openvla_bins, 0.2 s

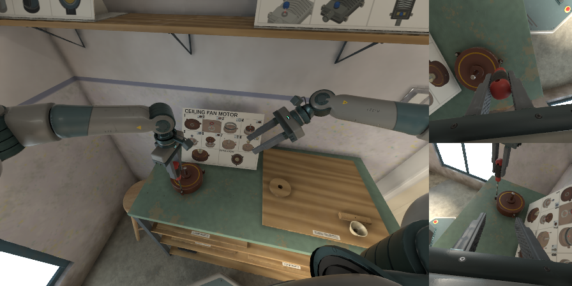R 149 3 624, -78 51 37, -13 -70 70, 60. L -151 113 643, 0 71 71, -35 66 -66, 33. Base. Camera 1592, 0 -71 -70

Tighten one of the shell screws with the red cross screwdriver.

128 128 128 128 128 128 120 128 128 128 128 128 128 45 128 128 128
